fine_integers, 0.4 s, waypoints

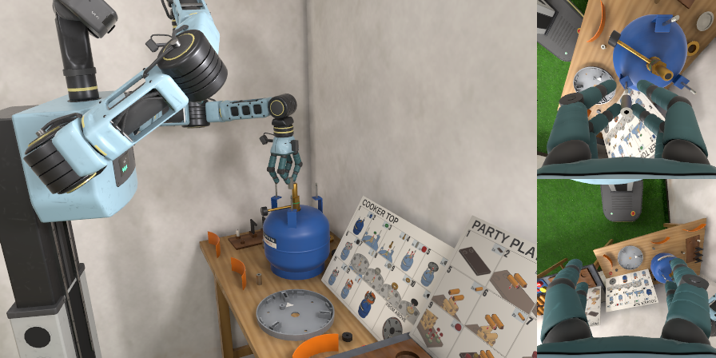R 281 48 1338, 0 0 -100, 0 100 0, 112, tips 19 -66 131, 19 66 131, -19 66 131, -19 -66 131. L 514 298 1037, 0 0 -100, 71 70 0, 26, tips 19 21 131, 19 -21 131, -19 -14 129, -19 14 129. Base. Camera 371 -1014 1466, 7 95 -31, 99 -9 -5
28148,4824,133777,2,-31398,32,11170,1858,-6584,13116,1857,6569,13122,-1857,6569,13122,-1857,-6569,13122,51367,29769,103701,12077,28993,-36,2564,1855,2107,13100,1857,-2077,13070,-1857,-1398,12858,-1857,1395,12863,0,0,0

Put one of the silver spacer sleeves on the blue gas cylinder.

28155,4820,133779,0,-31396,30,11170,1858,-6583,13116,1857,6567,13123,-1857,6567,13123,-1857,-6567,13123,51482,29664,102572,12092,29000,25,2545,1854,2094,13097,1857,-2070,13075,-1857,-630,12527,-1857,626,12532,12,6,0
